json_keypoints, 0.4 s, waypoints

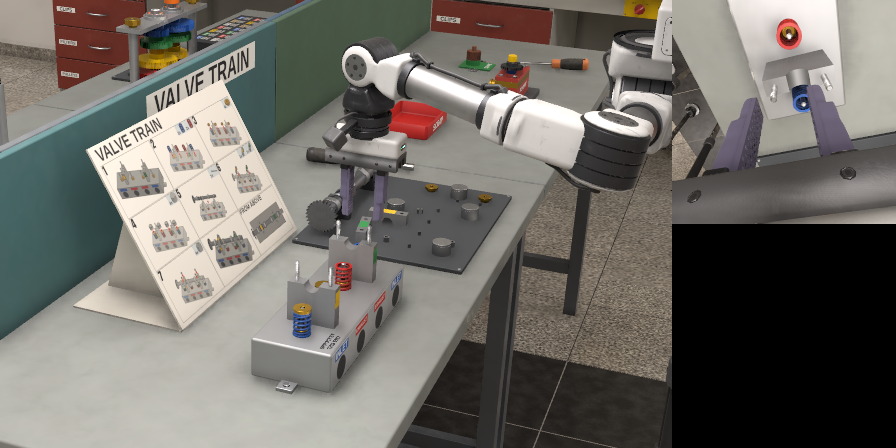R 612 276 1038, 1 0 -100, 100 -3 1, 38. Base. Camera 146 1753 1671, 30 -87 -39, -94 -34 3
{"arm": {"points": [611.0, 276.1, 1158.1, 583.0, 277.0, 1037.8, 641.0, 275.3, 1038.3]}, "base": [0.0, 0.0, 0.000]}

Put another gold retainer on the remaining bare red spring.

{"arm": {"points": [587.8, 119.2, 1141.5, 559.5, 119.5, 1021.4, 617.5, 117.7, 1021.7]}, "base": [-0.1, -0.3, 0.000]}
